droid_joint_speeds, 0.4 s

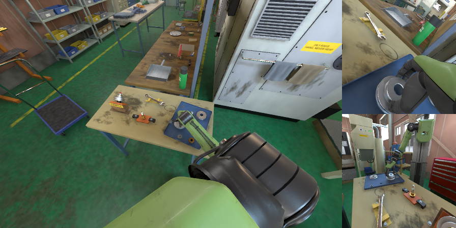R joints -4 23 103 -69 40, 458 -334 912, 0 0 -100, 84 -54 0, 52, tips 15 13 124, 24 80 125, 6 81 125, -10 40 61. Torso joints 868. Base. Head -32 54. Camera 113 -40 1614, 50 -31 -81, -53 -85 0

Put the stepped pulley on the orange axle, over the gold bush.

[0.34, -0.23, 0.09, -0.31, -0.45, 0.61, 0.002, 0.002, 0.000, 0.000, 0.000, 0.000, 0.000, 0.000, 0.000, 0.000, 0.003, -0.008, 0.000, 0.000, 0.000, 0.000, 0.00, 0.00]
